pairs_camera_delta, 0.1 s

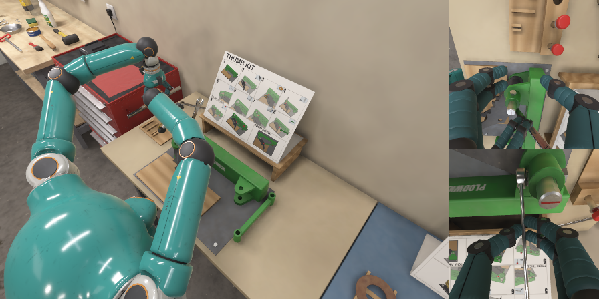R -146 -92 1024, 34 29 89, -74 -51 45, 0, tips 0 -9 145, 12 7 146, -12 7 146. L -271 -200 1056, -1 66 75, 69 -55 48, 45, tips 0 32 145, 12 -31 147, -12 -31 147. Base. Camera 900, 0 -66 -75

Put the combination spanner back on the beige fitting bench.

R: position x=+1 y=+1 z=-1 rotation rx=-0.8 ry=-0.3 rz=-0.8 thumb thumb_x=+0 thumb_y=+26 thumb_z=-15 index index_x=+0 index_y=-19 index_z=-10 middle middle_x=+0 middle_y=-21 middle_z=-11 | L: position x=+0 y=+0 z=+0 grip=+1 thumb thumb_x=+0 thumb_y=+0 thumb_z=+0 index index_x=+0 index_y=+0 index_z=+0 middle middle_x=+0 middle_y=+0 middle_z=+0 | base forward=+0 left=+0 turn_left=+0.0
